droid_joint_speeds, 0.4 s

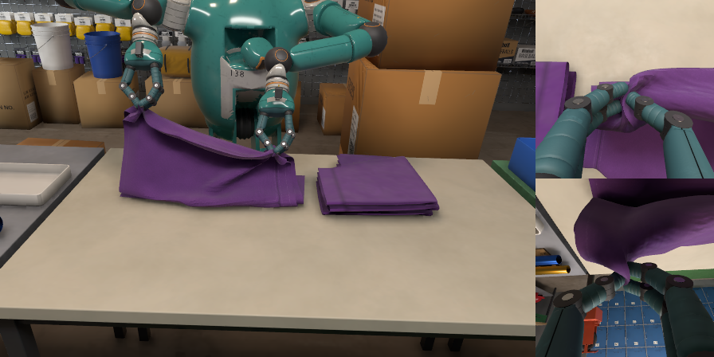R joints 88 84 -75 120 67 -70 -18, 511 -306 237, 56 -9 -83, 17 99 1, 0, tips 0 -7 142, 12 6 144, -12 5 144. L joints 85 36 -78 96 -136 70 -13, 574 9 136, 63 -12 -77, -18 -98 0, 0, tips 0 9 146, 12 -4 148, -12 -9 145. Torso joints 485. Base. Camera 1499 -167 533, -88 15 -46, 16 99 3

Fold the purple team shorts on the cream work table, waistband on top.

[0.00, 0.00, 0.00, 0.01, 0.00, -0.01, 0.01, 1.00, 0.000, 0.000, 0.000, 0.000, 0.000, 0.000, 0.000, 0.000, 0.000, 0.00, 0.01, 0.00, 0.02, 0.00, 0.00, 0.01, 1.00, 0.000, 0.000, 0.000, 0.000, 0.000, 0.000, 0.000, 0.000, 0.000, 0.000, -0.073, 0.012, 0.000]
